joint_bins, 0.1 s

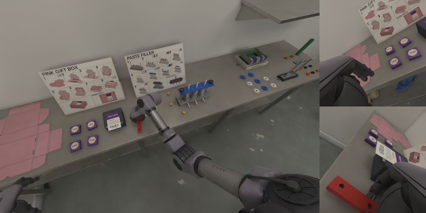R joints 30 -7 75 26 -86 -58, 587 -122 43, 0 0 -100, 45 89 0, 21, tips 15 26 124, 22 62 125, 5 62 125, -12 41 57, -27 38 53. L joints 2 39 134 31 -92 26, 443 359 216, 0 0 -100, -100 0 0, 96, tips 15 12 123, 26 -105 124, 5 -106 125, -16 -106 122, -40 -102 103. Torso joints 526. Base. Head -34 58. Camera 217 -39 775, 44 -30 -85, -56 -83 0

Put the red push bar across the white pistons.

129 128 133 128 123 130 16 128 128 128 128 128 128 128 128 128 128 128 128 128 128 128 128 128 128 128 128 128 255 128 128 128 128 128 128 128 128 128 128 128 128 128 128 128 128 128 128 128 128 128
